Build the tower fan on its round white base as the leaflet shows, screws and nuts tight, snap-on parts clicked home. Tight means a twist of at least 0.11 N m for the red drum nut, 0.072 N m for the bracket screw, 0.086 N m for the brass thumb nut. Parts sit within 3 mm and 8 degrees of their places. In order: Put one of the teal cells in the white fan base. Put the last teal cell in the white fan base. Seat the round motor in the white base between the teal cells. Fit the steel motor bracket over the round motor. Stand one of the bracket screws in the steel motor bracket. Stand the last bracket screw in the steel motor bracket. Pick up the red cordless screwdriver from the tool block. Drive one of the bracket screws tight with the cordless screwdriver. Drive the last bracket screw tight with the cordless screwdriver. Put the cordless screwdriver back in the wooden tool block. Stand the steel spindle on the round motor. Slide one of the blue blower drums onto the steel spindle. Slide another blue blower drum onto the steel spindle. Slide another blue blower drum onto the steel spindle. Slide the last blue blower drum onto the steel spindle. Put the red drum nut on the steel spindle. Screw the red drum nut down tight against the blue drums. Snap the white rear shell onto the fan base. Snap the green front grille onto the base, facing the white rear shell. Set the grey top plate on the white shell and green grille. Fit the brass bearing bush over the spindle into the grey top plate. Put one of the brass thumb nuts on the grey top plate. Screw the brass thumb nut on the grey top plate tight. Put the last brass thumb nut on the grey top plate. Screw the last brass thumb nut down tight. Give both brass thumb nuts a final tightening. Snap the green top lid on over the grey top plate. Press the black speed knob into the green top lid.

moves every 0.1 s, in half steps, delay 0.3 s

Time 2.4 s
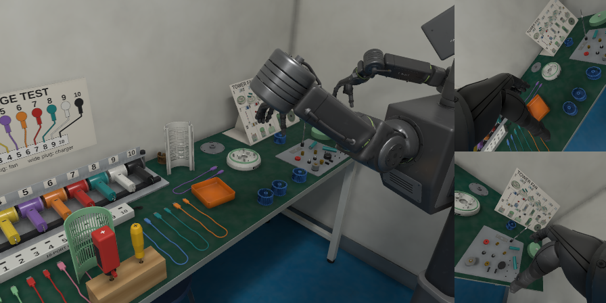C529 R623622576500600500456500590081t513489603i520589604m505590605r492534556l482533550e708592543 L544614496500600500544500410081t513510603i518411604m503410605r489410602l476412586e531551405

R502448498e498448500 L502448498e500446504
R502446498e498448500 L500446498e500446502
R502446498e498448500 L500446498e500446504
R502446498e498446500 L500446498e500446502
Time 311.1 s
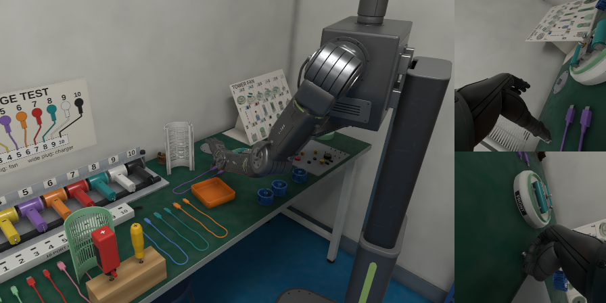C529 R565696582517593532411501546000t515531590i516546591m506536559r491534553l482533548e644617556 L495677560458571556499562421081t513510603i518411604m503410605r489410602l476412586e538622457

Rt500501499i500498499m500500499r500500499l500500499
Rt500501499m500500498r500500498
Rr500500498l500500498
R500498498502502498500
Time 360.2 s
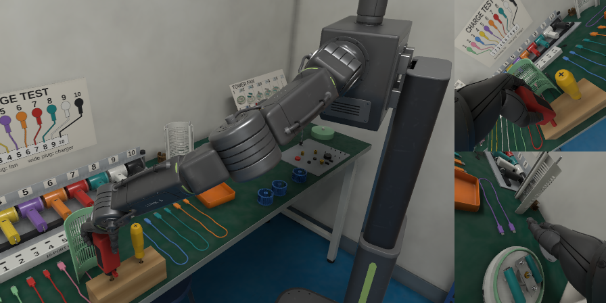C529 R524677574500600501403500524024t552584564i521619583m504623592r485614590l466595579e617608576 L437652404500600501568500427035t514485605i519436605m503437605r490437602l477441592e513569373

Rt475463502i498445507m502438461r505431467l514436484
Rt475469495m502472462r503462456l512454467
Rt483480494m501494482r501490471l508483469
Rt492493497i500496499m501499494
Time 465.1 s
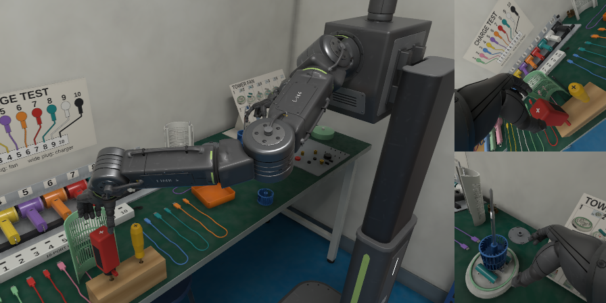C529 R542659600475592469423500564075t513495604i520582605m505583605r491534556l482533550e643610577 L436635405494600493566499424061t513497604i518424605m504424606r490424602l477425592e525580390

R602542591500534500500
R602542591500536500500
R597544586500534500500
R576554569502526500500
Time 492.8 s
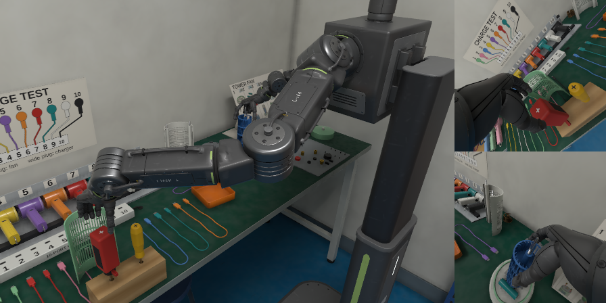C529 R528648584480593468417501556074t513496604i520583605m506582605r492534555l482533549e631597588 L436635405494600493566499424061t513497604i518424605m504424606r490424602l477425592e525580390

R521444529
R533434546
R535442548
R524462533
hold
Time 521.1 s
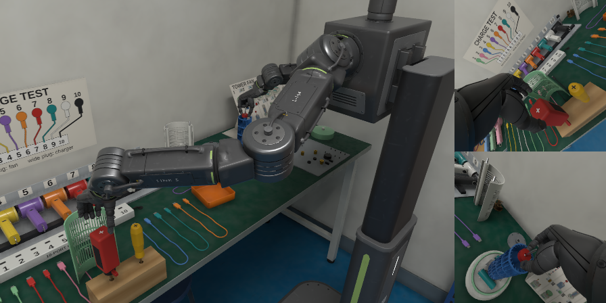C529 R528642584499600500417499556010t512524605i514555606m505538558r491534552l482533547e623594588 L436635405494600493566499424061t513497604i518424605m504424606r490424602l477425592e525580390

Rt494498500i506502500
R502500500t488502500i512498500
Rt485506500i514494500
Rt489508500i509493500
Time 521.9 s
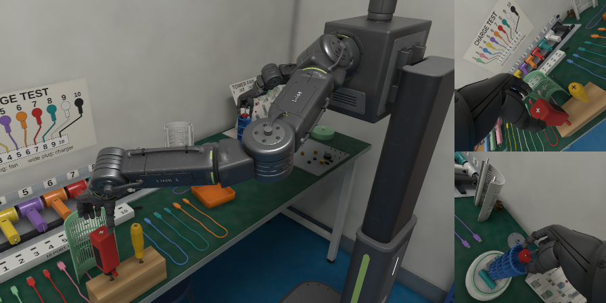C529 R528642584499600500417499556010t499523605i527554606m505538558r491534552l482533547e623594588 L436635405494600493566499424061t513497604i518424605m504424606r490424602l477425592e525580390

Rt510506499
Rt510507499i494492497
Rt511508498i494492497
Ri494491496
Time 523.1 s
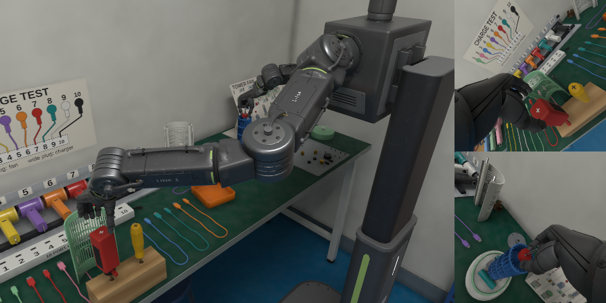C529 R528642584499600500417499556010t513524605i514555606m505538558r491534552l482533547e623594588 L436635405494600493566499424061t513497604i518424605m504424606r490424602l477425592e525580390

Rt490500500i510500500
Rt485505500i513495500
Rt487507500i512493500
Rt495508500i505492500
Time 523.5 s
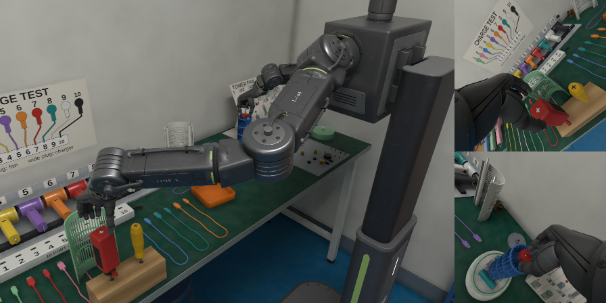C529 R528642584499600500417499556016t514520604i512559606m505538558r491534552l482533547e623594588 L436635405494600493566499424061t513497604i518424605m504424606r490424602l477425592e525580390

Rt504510499i498490498
Rt509512499i493488497
Rt510508499
hold
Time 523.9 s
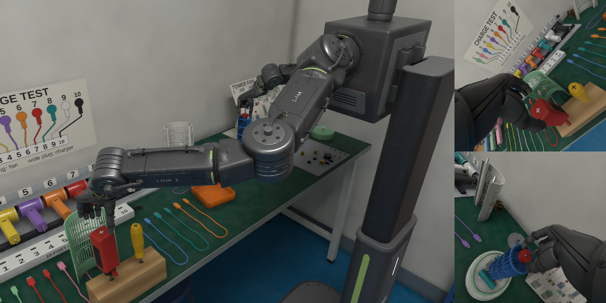C529 R528642584499600500417499556008t498525605i527553606m505538558r491534552l482533547e623594588 L436635405494600493566499424061t513497604i518424605m504424606r490424602l477425592e525580390

Rt510507499i495492497
Rt510507498i494491496
Rt510508498i493491496
Rt511509497i493491496
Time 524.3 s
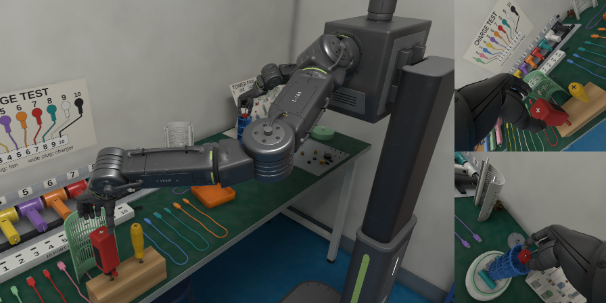C529 R528642584499600500417499556004t502528605i525551606m505538558r491534552l482533547e623594588 L436635405494600493566499424061t513497604i518424605m504424606r490424602l477425592e525580390

Rt511510497i494490496
Rt510512496i495489496
Rt508513496
Rt503500500i498501500
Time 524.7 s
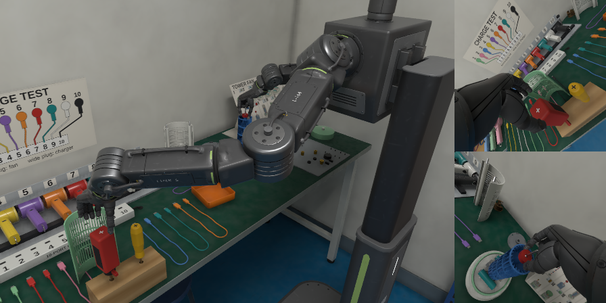C529 R528642584499600500417499556009t506524605i519554606m505538558r491534552l482533547e623594588 L436635405494600493566499424061t513497604i518424605m504424606r490424602l477425592e525580390

Rt502497499i500503500
Rt501496500i500505500
Rt498497500i501503500
Rt492499500i507501500
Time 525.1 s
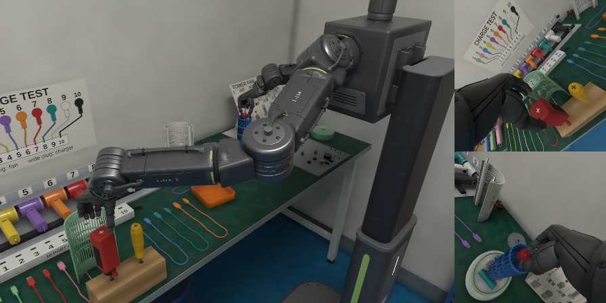C529 R528642584499600500417499556011t514523605i512555606m505538558r491534552l482533547e623594588 L436635405494600493566499424061t513497604i518424605m504424606r490424602l477425592e525580390

Rt486503500i512497500
Rt486506500i514494500
Rt491508500i508493500
Rt500510500i500491499
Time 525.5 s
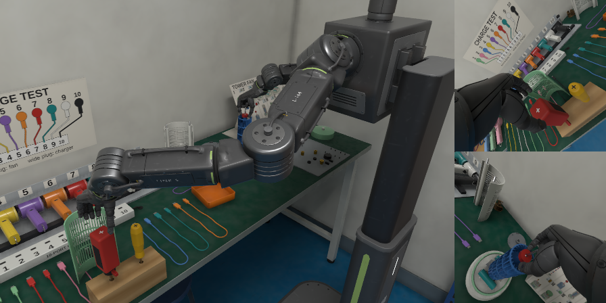C529 R528642584499600500417499556017t511519605i515559606m505538558r491534552l482533547e623594588 L436635405494600493566499424061t513497604i518424605m504424606r490424602l477425592e525580390

Rt507512499i494488497
Rt510512498i493488496
Rt510506499i494491497
Rt510506499
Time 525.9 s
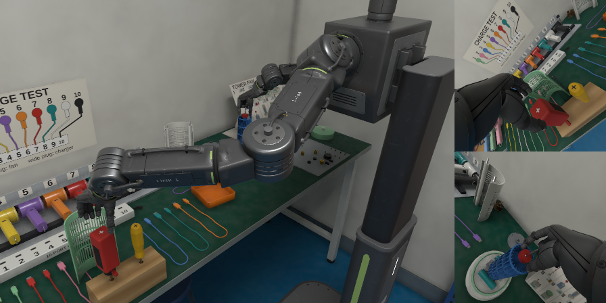C529 R528642584499600500417499556006t498527605i527552606m505538558r491534552l482533547e623594588 L436635405494600493566499424061t513497604i518424605m504424606r490424602l477425592e525580390

Rt510506499i494492497
Rt511508498
Rt511509497i494491496
Rt511510497i494490496
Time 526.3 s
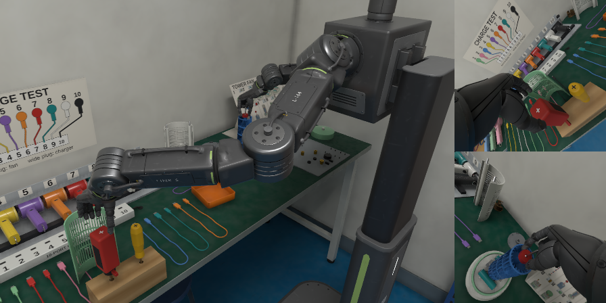C529 R528642584499600500417499556004t502528605i524551606m505538558r491534552l482533547e623594588 L436635405494600493566499424061t513497604i518424605m504424606r490424602l477425592e525580390

Rt510511496i494490496
Rt509512496
Ri499489497
Rt502499500i499502500
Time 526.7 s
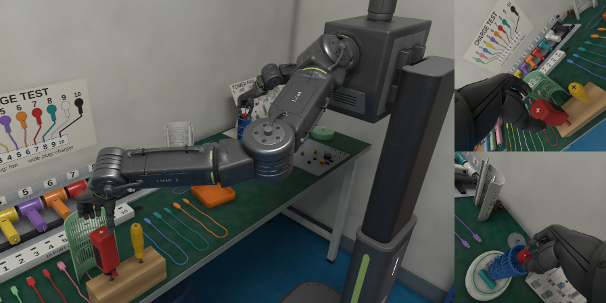C529 R528642584499600500417499556009t508524605i518554606m505538558r491534552l482533547e623594588 L436635405494600493566499424061t513497604i518424605m504424606r490424602l477425592e525580390

Rt501496500i499505500
Rt500495500
Rt495497500i504503500
Rt489501500i511499500
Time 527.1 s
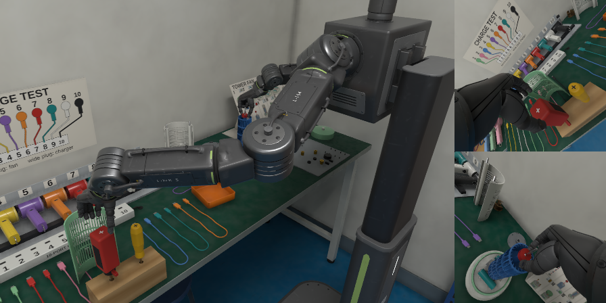C529 R528642584499600500417499556011t514523605i513555606m505538558r491534552l482533547e623594588 L436635405494600493566499424061t513497604i518424605m504424606r490424602l477425592e525580390

R504500500t485506500i514495500
Rt489508500i511493500
Rt496509499i503492499
Rt505511499i496489498
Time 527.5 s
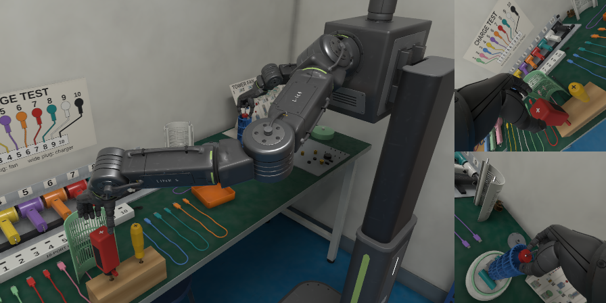C529 R528642584499600500417499556017t509519605i517559606m505538558r491534552l482533547e623594588 L436635405494600493566499424061t513497604i518424605m504424606r490424602l477425592e525580390

Rt509512499i493488497
Rt510507500i494491498
Rt510506499i495491497
Rt510507499i495491497
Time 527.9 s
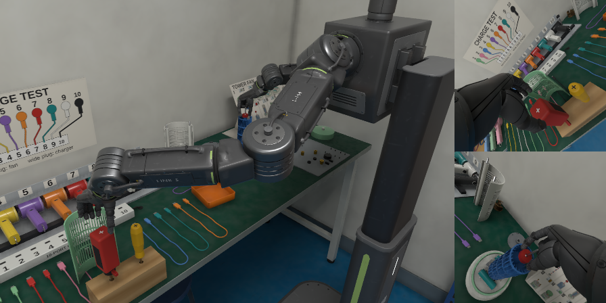C529 R528642584499600500417499556003t500529605i526551605m505538558r491534552l482533547e623594588 L436635405494600493566499424061t513497604i518424605m504424606r490424602l477425592e525580390

Rt510507498i494491496
Rt511508497i494491496
Rt511509497i493491496
Rt511510496
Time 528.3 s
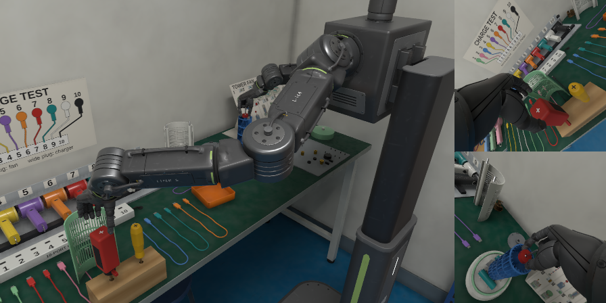C529 R528642584499600500417499556005t503527605i524551606m505538558r491534552l482533547e623594588 L436635405494600493566499424061t513497604i518424605m504424606r490424602l477425592e525580390

Ri495489496
Rt508512496
Rt503500500i498501500
Rt501497500i499504500
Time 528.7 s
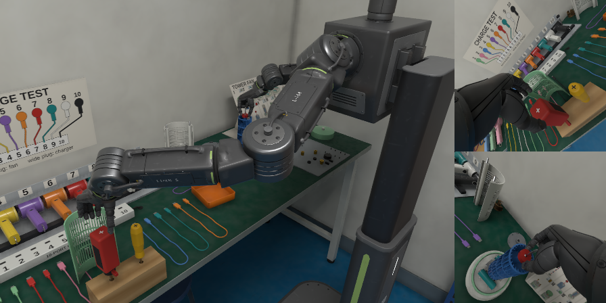C529 R528642584499600500417499556010t509524605i516554606m505538558r491534552l482533547e623594588 L436635405494600493566499424061t513497604i518424605m504424606r490424602l477425592e525580390

Rt500496500i499505500
Rt497497500i502503500
Rt491499500i508501500
Rt486504500i513496500
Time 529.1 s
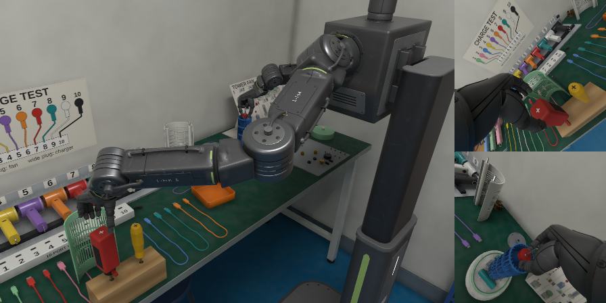C529 R528642584499600500417499556013t514522605i512556606m505538558r491534552l482533547e623594588 L436635405494600493566499424061t513497604i518424605m504424606r490424602l477425592e525580390

Rt486507500i513494500
Rt493508500i507492500
Rt502510499i499491498
Rt509512499i494488497
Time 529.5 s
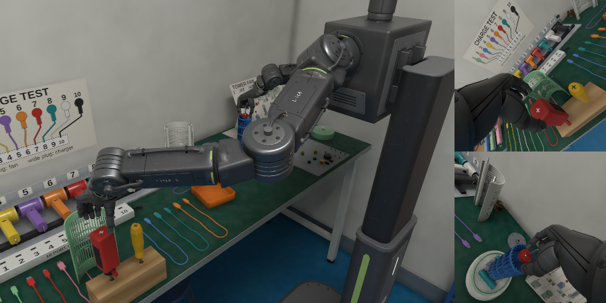C529 R528642584499600500417499556016t505520605i520558606m505538558r491534552l482533547e623594588 L436635405494600493566499424061t513497604i518424605m504424606r490424602l477425592e525580390

Rt509511498i493488496
Rt510506499i495491497
Ri494492497
Rt511506499
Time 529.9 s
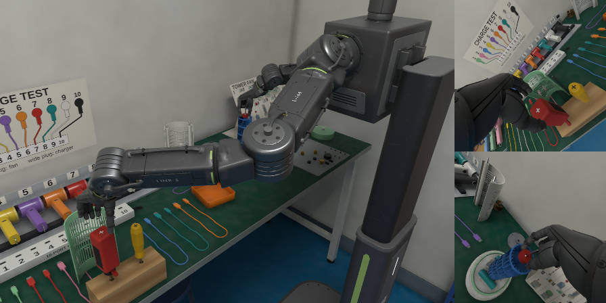C529 R528642584499600500417499556002t500529605i526550605m505538558r491534552l482533547e623594588 L436635405494600493566499424061t513497604i518424605m504424606r490424602l477425592e525580390

Rt511507498i494491497
Rt511508497i494491496
Rt510509497i494490496
Rt510511496i495490496
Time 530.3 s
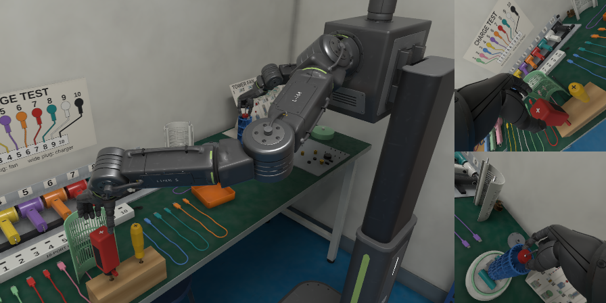C529 R528642584499600500417499556004t503528605i523551606m505538558r491534552l482533547e623594588 L436635405494600493566499424061t513497604i518424605m504424606r490424602l477425592e525580390

Ri497489497
Rt507513496
Rt502498500i498503500
Rt502495500i499505500
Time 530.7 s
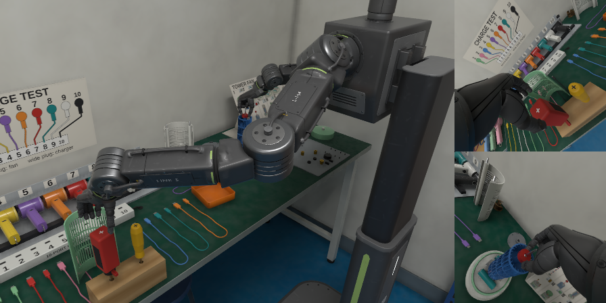C529 R528642584499600500417499556010t510524605i516554606m505538558r491534552l482533547e623594588 L436635405494600493566499424061t513497604i518424605m504424606r490424602l477425592e525580390

Rt499495500i500504500
Rt494498500i506502500
Rt487502500i511498500
Rt485506500i513494500
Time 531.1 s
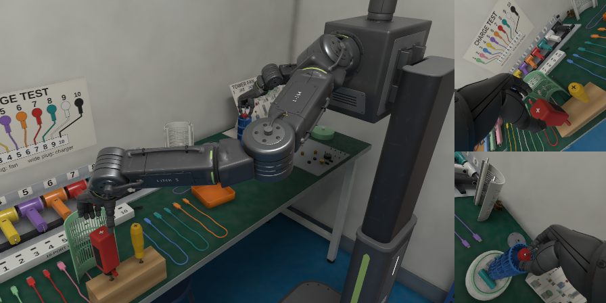C529 R528642584499600500417499556013t514522605i513557606m505538558r491534552l482533547e623594588 L436635405494600493566499424061t513497604i518424605m504424606r490424602l477425592e525580390

Rt490508500i509493500
Rt499509500i502492499
Rt507511499i496489497
Rt510512498i493488496
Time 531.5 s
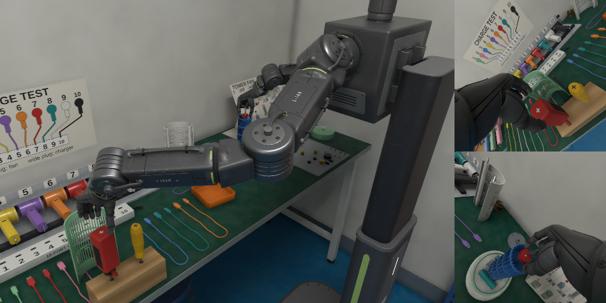C529 R528642584499600500417499556015t505520605i521558606m505538558r491534552l482533547e623594588 L436635405494600493566499424061t513497604i518424605m504424606r490424602l477425592e525580390

Rt510507499i494491497
hold
Rt510506499i494491497
Rt510507498
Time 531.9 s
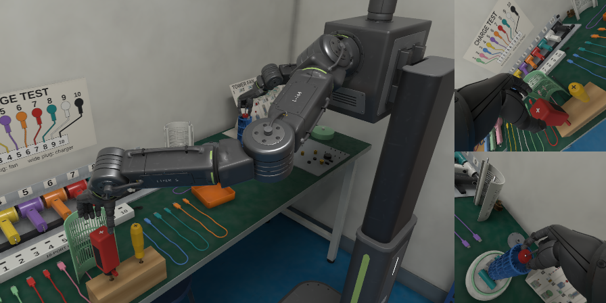C529 R528642584499600500417499556002t501530605i526550605m505538558r491534552l482533547e623594588 L436635405494600493566499424061t513497604i518424605m504424606r490424602l477425592e525580390

Rt511508497i494491496
Rt511509497i494491496
Ri494490496
Rt509511496
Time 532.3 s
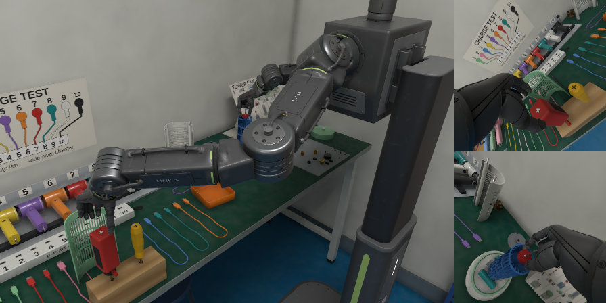C529 R528642584499600500417499556006t504527605i522552606m505538558r491534552l482533547e623594588 L436635405494600493566499424061t513497604i518424605m504424606r490424602l477425592e525580390

hold
Rt503499499i498502500
Rt502496500i498505500
Rt501496500i499505500
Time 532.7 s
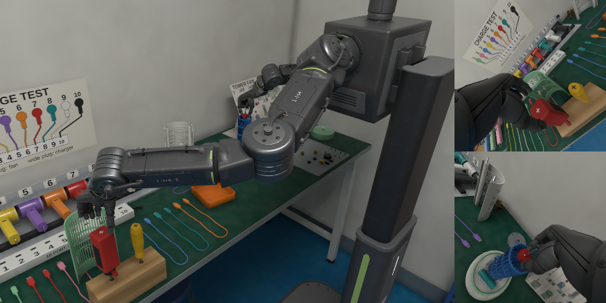C529 R528642584499600500417499556010t511524605i514554605m505538558r491534552l482533547e623594588 L436635405494600493566499424061t513497604i518424605m504424606r490424602l477425592e525580390

Rt497497500i504503500
Rt490500500i510500500
Rt485504500i513495500
Rt487507500i512493500
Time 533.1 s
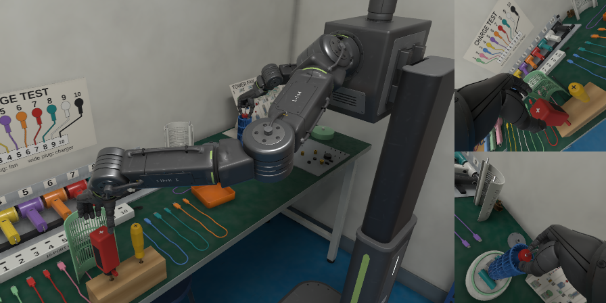C529 R528642584499600500417499556015t514520604i512558605m505538558r491534552l482533547e623594588 L436635405494600493566499424061t513497604i518424605m504424606r490424602l477425592e525580390

Rt495509500i505492500
Rt504511499i498490498
Rt509512499i493488497
Rt510507499
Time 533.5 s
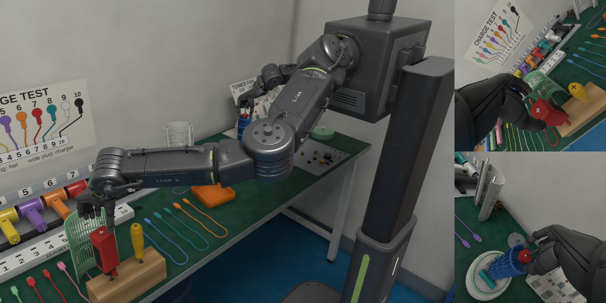C529 R528642584499600500417499556012t500522605i526555606m505538558r491534552l482533547e623594588 L436635405494600493566499424061t513497604i518424605m504424606r490424602l477425592e525580390

Ri494491497
Rt510506499
Rt510507498i494492496
Rt510508498i493492496
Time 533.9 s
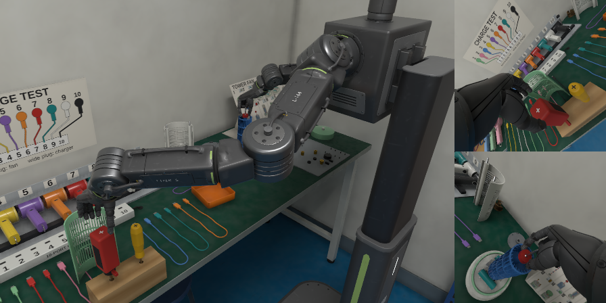C529 R528642584499600500417499556003t501529605i525550606m505538558r491534552l482533547e623594588 L436635405494600493566499424061t513497604i518424605m504424606r490424602l477425592e525580390

Rt511509497i493491496
Rt511510497i494490497
Rt510511497i495489497
hold
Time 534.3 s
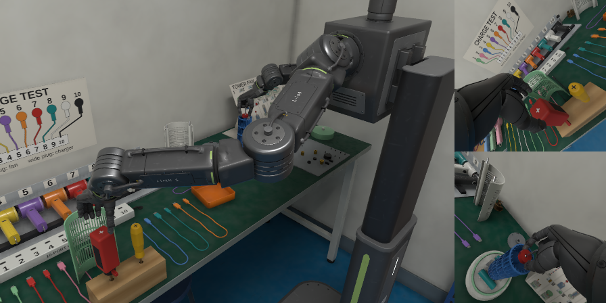C529 R528642584499600500417499556007t505526605i522553606m505538558r491534552l482533547e623594588 L436635405494600493566499424061t513497604i518424605m504424606r490424602l477425592e525580390

Rt503500500i497500500
Rt501497500i499503500
Rt501495499i499505499
Rt499496499i502503499
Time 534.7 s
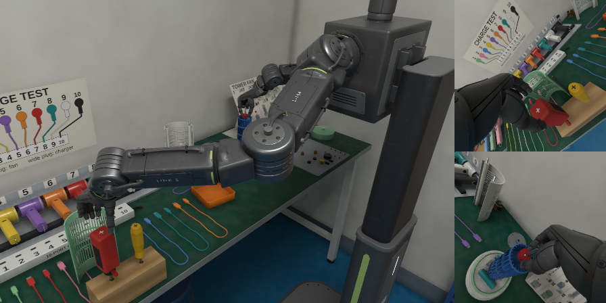C529 R528642584499600500417499556010t512524605i514555606m505538558r491534552l482533547e623594588 L436635405494600493566499424061t513497604i518424605m504424606r490424602l477425592e525580390

Rt492499500i507501500
Rt487503500i513497500
Rt486507500i514494500
Rt492508500i508493500
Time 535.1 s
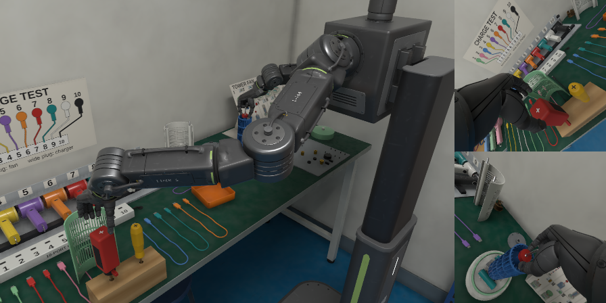C529 R528642584499600500417499556016t514520605i512558605m505538558r491534552l482533547e623594588 L436635405494600493566499424061t513497604i518424605m504424606r490424602l477425592e525580390

Rt500509500i500491499
Rt507512499i494488498
Rt509512499i493488497
Rt510507499i494491497
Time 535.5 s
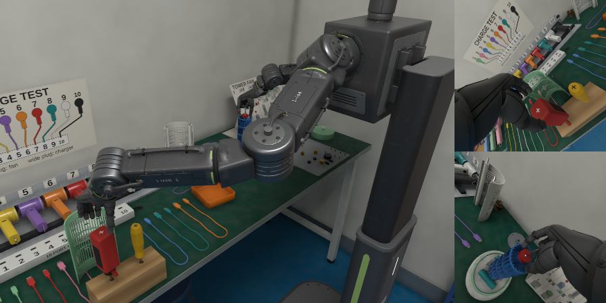C529 R528642584499600500417499556009t499524605i528554606m505538558r491534552l482533547e623594588 L436635405494600493566499424061t513497604i518424605m504424606r490424602l477425592e525580390

hold
Rt510507498i494492496
Rt511508498i494491496
Rt511509497i493491496
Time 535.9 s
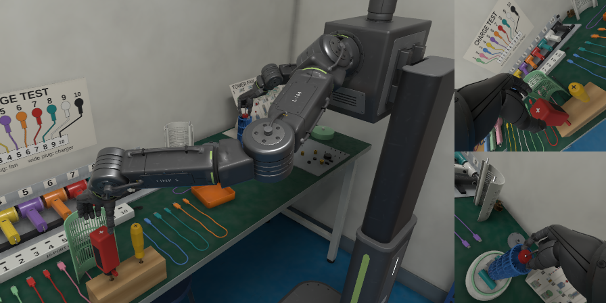C529 R528642584499600500417499556003t501529605i525550606m505538558r491534552l482533547e623594588 L436635405494600493566499424061t513497604i518424605m504424606r490424602l477425592e525580390

Rt511510497
Rt510511496i495490496
Rt509512496
Ri498488497
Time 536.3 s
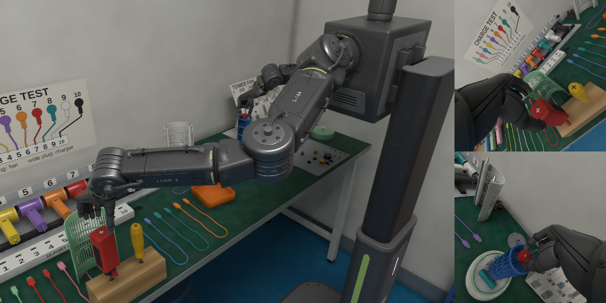C529 R528642584499600500417499556008t506525605i520553606m505538558r491534552l482533547e623594588 L436635405494600493566499424061t513497604i518424605m504424606r490424602l477425592e525580390

Rt503499500i498502500
Rt501495500i498505500
Rt499495500
Rt495497500i505502500
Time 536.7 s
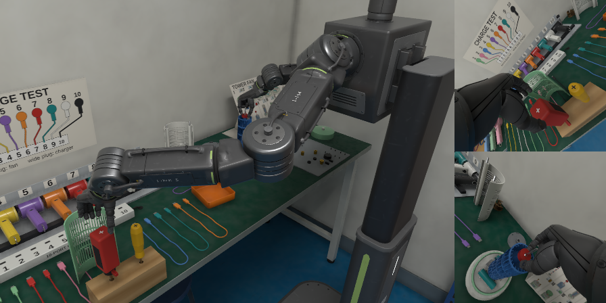C529 R528642584499600500417499556010t514524605i514555606m505538558r491534552l482533547e623594588 L436635405494600493566499424061t513497604i518424605m504424606r490424602l477425592e525580390

Rt489501500i511499500
Rt485506500i514495500
Rt488508500i510493500
Rt496509499i503492499
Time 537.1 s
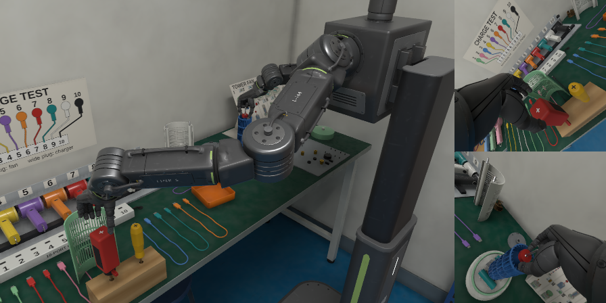C529 R528642584499600500417499556017t513519605i513559606m505538558r491534552l482533547e623594588 L436635405494600493566499424061t513497604i518424605m504424606r490424602l477425592e525580390

Rt505511499i496489498
Rt510512499i494488497
Rt510507500i494491498
Rt510506499
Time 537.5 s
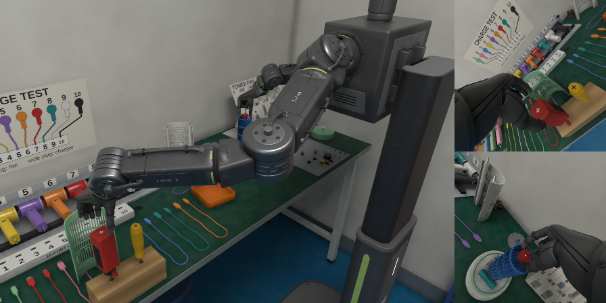C529 R528642584499600500417499556007t498526605i527552606m505538558r491534552l482533547e623594588 L436635405494600493566499424061t513497604i518424605m504424606r490424602l477425592e525580390

Rt510506499i494492497
Rt510507498i494491496
Rt510508497i494491496
Rt510509497i494490496
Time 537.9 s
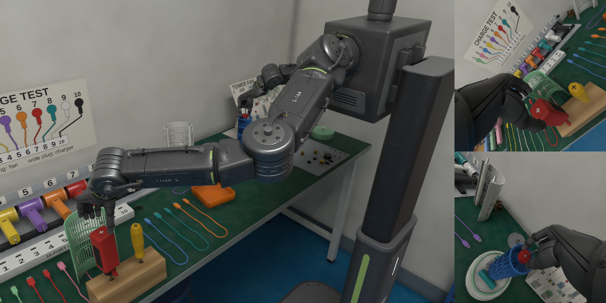C529 R528642584499600500417499556004t502528605i524551606m505538558r491534552l482533547e623594588 L436635405494600493566499424061t513497604i518424605m504424606r490424602l477425592e525580390

Rt510510496i495490496
Rt509511496i496489496
Rt508512496
Rt503500500i498501500
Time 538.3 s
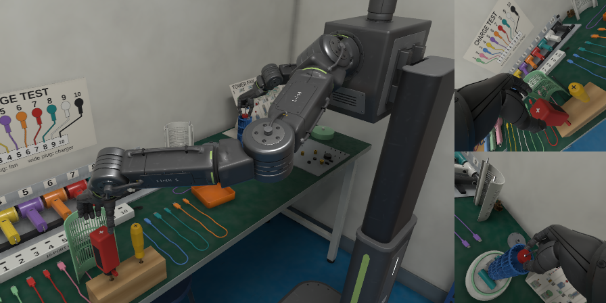C529 R528642584499600500417499556009t507525605i518554606m505538558r491534552l482533547e623594588 L436635405494600493566499424061t513497604i518424605m504424606r490424602l477425592e525580390

Rt502497500i499504500
Rt501496500i499505500
Rt498497500i503504500
R502500500t491499500i508501500
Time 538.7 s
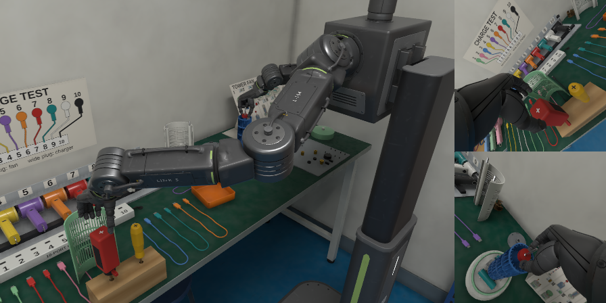C529 R528642584499600500417499556010t513523604i513554605m505538558r491534552l482533547e623594588 L436635405494600493566499424061t513497604i518424605m504424606r490424602l477425592e525580390

Rt486504500i513496500
Rt486507500i513493500
Rt493508500i507492500
Rt502510499i499491498
